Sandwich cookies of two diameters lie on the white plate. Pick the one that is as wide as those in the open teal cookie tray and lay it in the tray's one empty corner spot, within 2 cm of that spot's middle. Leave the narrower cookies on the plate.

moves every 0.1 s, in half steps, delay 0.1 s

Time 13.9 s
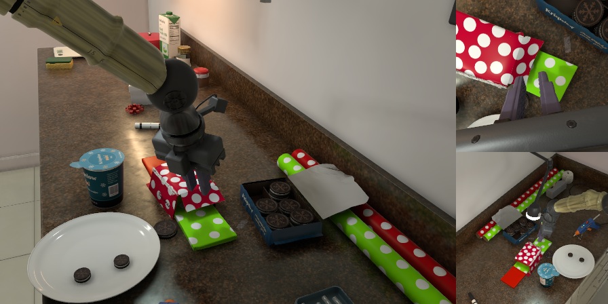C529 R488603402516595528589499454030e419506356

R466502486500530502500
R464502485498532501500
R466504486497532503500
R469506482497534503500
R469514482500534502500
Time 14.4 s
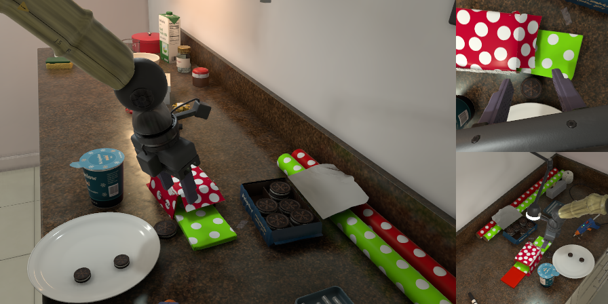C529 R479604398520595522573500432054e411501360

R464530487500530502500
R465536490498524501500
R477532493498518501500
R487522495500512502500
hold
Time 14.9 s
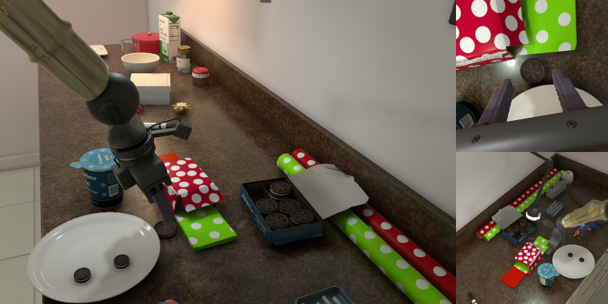C529 R472610394524596515555500416054e406500365

hold
hold
hold
hold
hold
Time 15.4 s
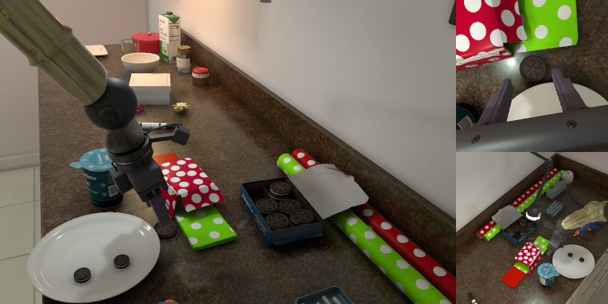C529 R471612394523596515552500414054e406500365

hold
R501500496
hold
hold
hold
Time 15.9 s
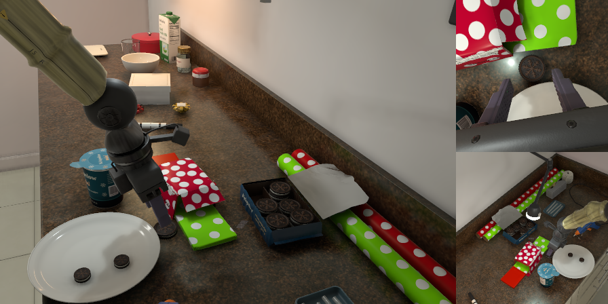C529 R471612394523596515552500415054e406500365

R508512502500502500500
R514524503
R515534508498502500500
R511538507
R507530504
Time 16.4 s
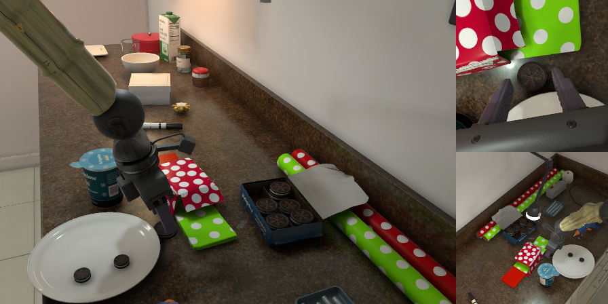C529 R473618395524596513551500414054e409503368

R506522501
R502510500
hold
hold
R500498498
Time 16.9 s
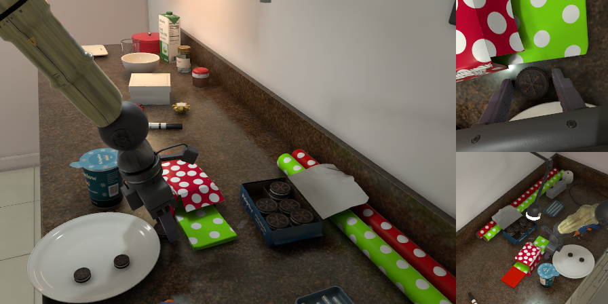C529 R474622395524596513551499414054e413506369

R500500502
R497500503
R497500503
R496502507
R496504509502498500500
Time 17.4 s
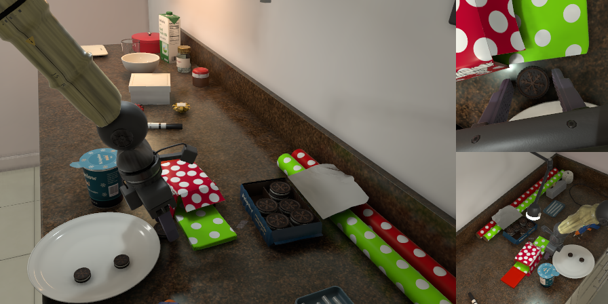C529 R474622396524596513551499414054e412506369

hold
R500502500
R500502500
R500504500
hold
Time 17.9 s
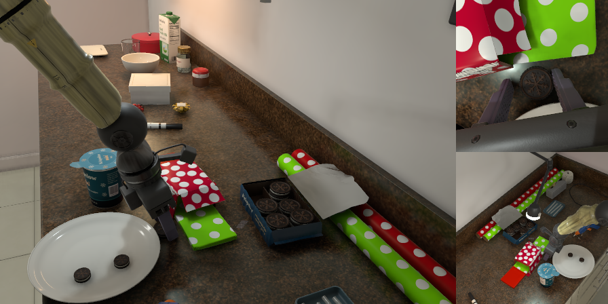C529 R473623397523596514552500414054e413507369

R500500498
hold
R498500500
R500500500
hold
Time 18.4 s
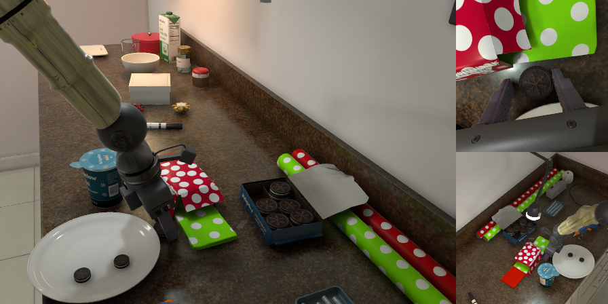C529 R473623397524596515552500414054e413507369

hold
R502498499
R505498497
R505498495
R503498495
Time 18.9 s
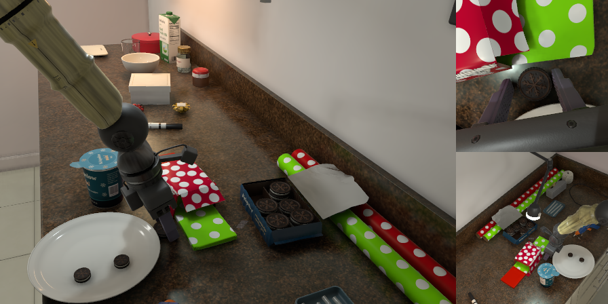C529 R474623397523596514552500414054e413507369

hold
R501498496
R500500502
hold
hold
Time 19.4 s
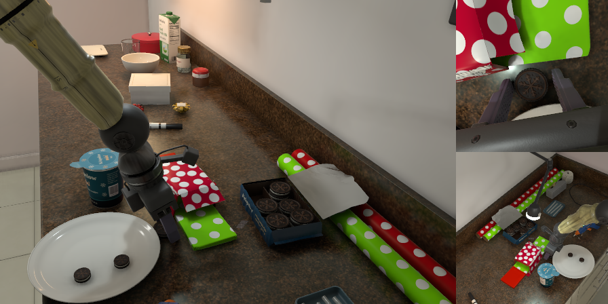C529 R474623396523596514552500414054e414507368

R500498502
R497498505
hold
R500500500
hold
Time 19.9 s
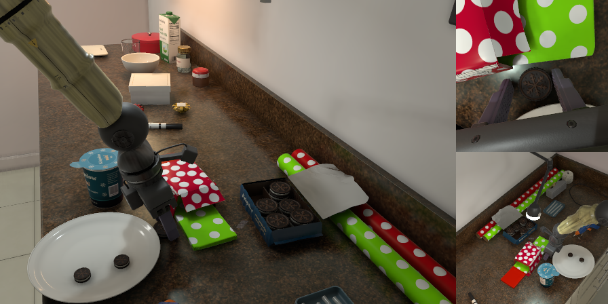C529 R474623397523596514552500414054e413507369

hold
R500500498500500500497
R500500498500500500496
hold
hold
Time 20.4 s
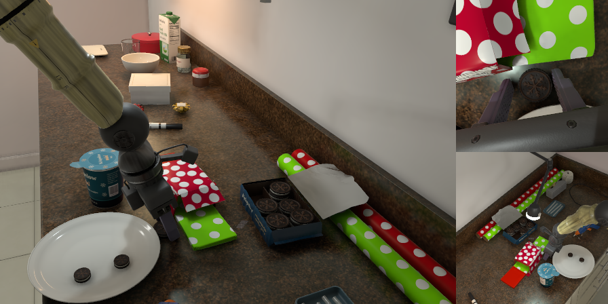C529 R474623397523596514552500414054e413507369

hold
hold
R500500500500502500497
R500498498
R500500498500500500497
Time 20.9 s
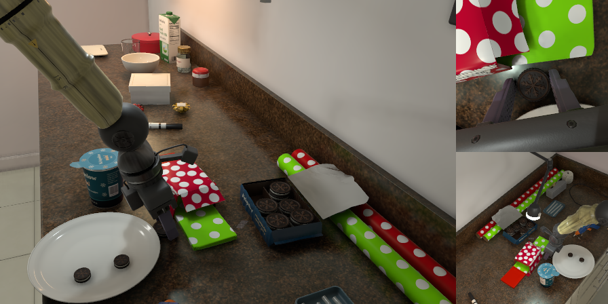C529 R474623397523596514551500414046e413507369

R500500500
R500500500500500500497
hold
hold
R500500498
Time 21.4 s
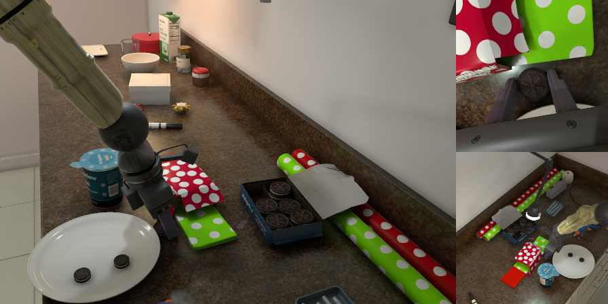C529 R474623397524596514551500414041e413507369

hold
hold
hold
R499490504
R499480504500500500497
R501474502500500500496
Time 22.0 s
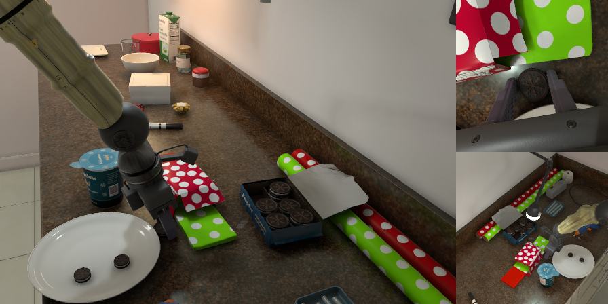C529 R474622397523596514551500414041e413506369

R502478499500500500509
R503488497500500500497
hold
hold
R500498500500500500497
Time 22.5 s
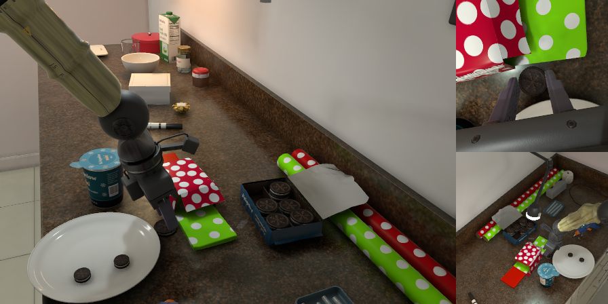C529 R474618397524596514551500414036e411505369

hold
R500500500500500500497
hold
R500498498500500500497
hold
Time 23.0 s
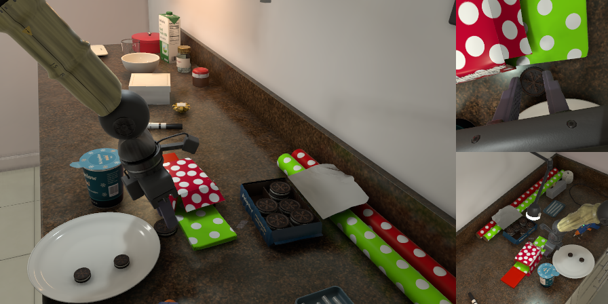C529 R474618397523596514552500414030e411505369

R500498500500500500497
hold
R500500500500500500497
hold
R500500500500500500497
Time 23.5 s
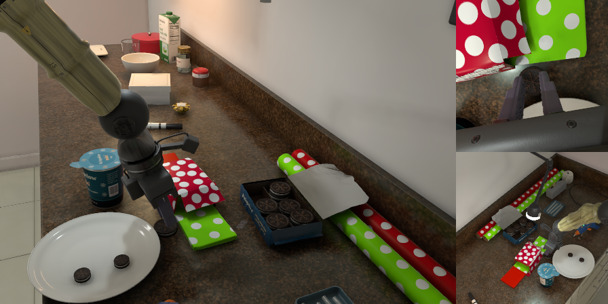C529 R474618397523596514552500414021e410504368

hold
R500500498500500500497
hold
R500500502500500500497
hold
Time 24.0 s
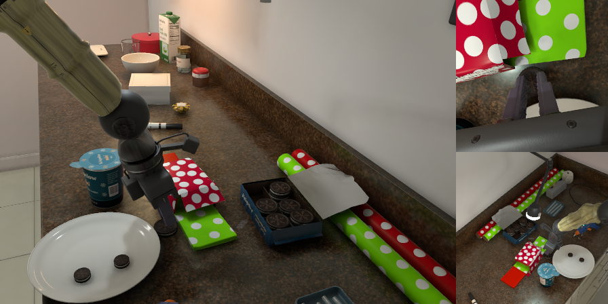C529 R474618397524596514552500414015e411505369

R498498500500500500497
hold
R500498498500500500497
hold
R500502502
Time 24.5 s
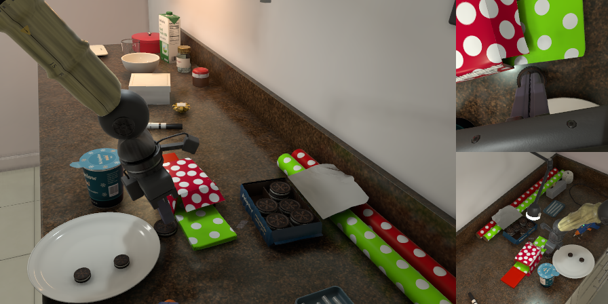C529 R475617396524596514551500414000e410504368

R498500501500500500540
R498500500500500500540
R500500502500500500540
R500500500500500500528
hold
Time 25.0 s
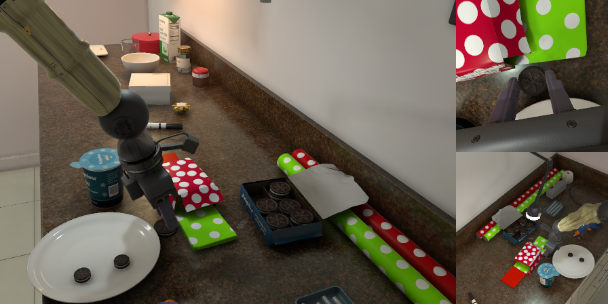C529 R474618397524596514551500414044e410505369

hold
hold
hold
hold
R501498496
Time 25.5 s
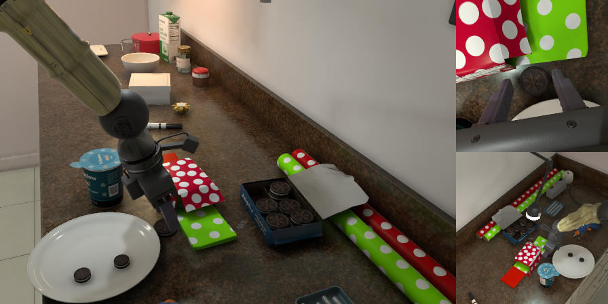C529 R474618397524596514551500414054e410504369

R502498492
R503500495
hold
hold
R500498498
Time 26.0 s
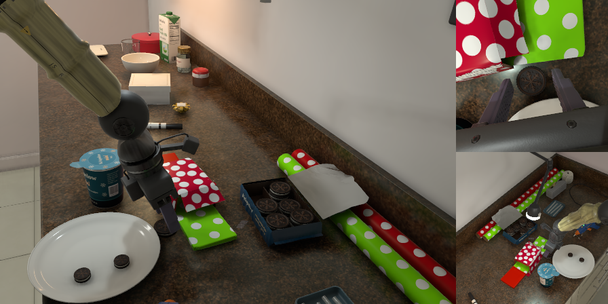C529 R475618396524596514551500414054e411504368

hold
R498506500
R496518499
R498524500
R498522501
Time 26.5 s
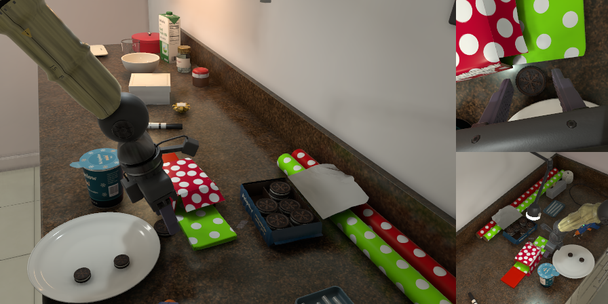C529 R474619396524596514551500414054e411505368

R499514498
R498506500
hold
hold
R500498502
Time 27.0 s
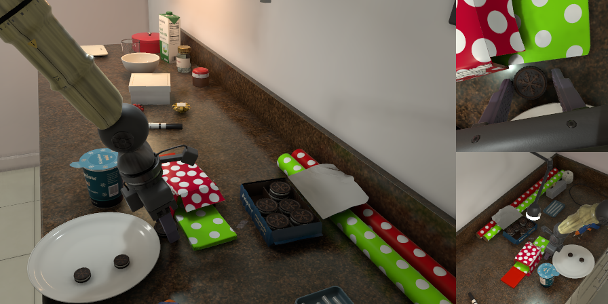C529 R474623396524596514551500414054e413507369

R500498502500500500497
hold
hold
R500500498500500500497
hold
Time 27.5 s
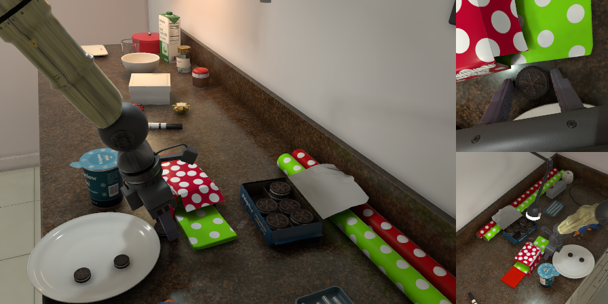C529 R474623396524596514551500414051e413507369

R500500498500500500497
hold
R501498496500500500497
R500498500
R500500502
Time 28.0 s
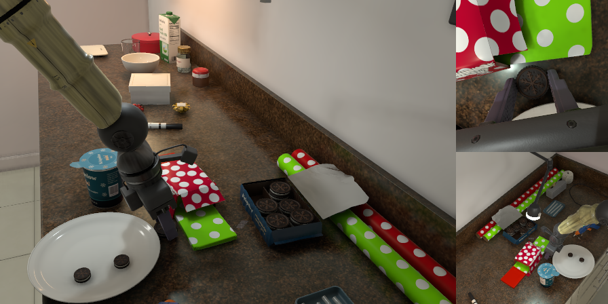C529 R474623396524596514552500414043e413507369

hold
hold
R502498499500500500497
R500498500500500500496
hold
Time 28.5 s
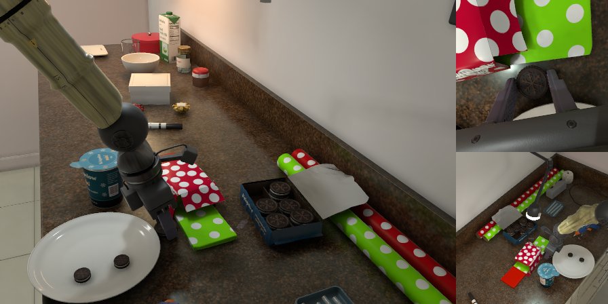C529 R474623396524596514551500414041e413507369

R500500500
R500500502
hold
R501498496
R501498496
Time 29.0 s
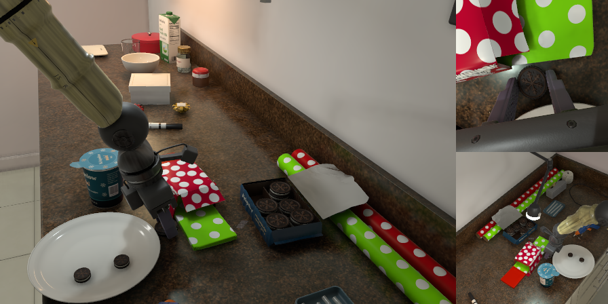C529 R474623396524596514551500414038e413507369

R500500502
R497500505
hold
hold
hold
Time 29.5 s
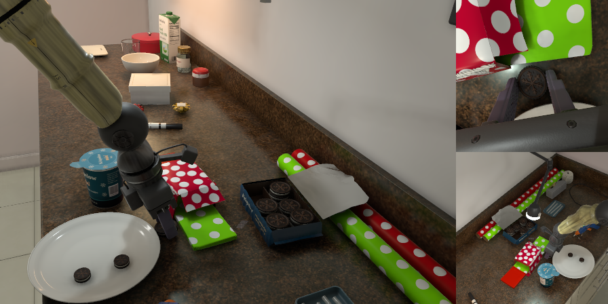C529 R474623396524596514552500414038e413507369

hold
hold
hold
hold
hold
